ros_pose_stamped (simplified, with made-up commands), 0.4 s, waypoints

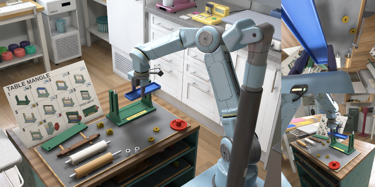R 576 38 183, 0 0 -100, -100 -2 0, 53. Base. Camera -482 853 1005, 68 -52 -52, -61 -79 -2
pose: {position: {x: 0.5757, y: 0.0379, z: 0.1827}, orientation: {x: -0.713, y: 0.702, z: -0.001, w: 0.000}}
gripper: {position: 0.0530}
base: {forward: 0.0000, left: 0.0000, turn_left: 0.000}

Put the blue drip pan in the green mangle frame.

pose: {position: {x: 0.6410, y: 0.0536, z: 0.2292}, orientation: {x: -0.710, y: 0.705, z: -0.001, w: -0.004}}
gripper: {position: 0.0498}
